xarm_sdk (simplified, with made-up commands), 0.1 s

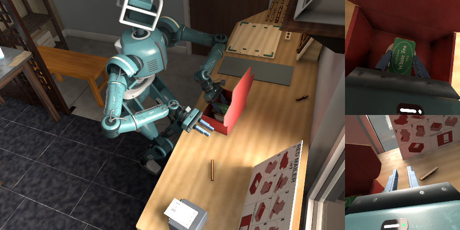R 564 -242 134, 95 -1 -30, -1 -100 1, 26. L 519 -8 61, 58 0 -81, 0 -100 -1, 57. Base. Camera 955 -978 1145, -43 53 -73, 83 54 -10
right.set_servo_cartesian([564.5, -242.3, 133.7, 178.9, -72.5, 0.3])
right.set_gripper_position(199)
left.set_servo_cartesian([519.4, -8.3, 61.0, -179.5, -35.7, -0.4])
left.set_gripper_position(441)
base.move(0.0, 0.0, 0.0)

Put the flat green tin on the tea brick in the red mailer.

right.set_servo_cartesian([564.4, -242.0, 133.4, 178.9, -72.4, 0.4])
left.set_servo_cartesian([519.5, -8.5, 53.6, -179.8, -35.8, -0.4])
left.set_gripper_position(324)
base.move(0.2, 0.0, 0.0)
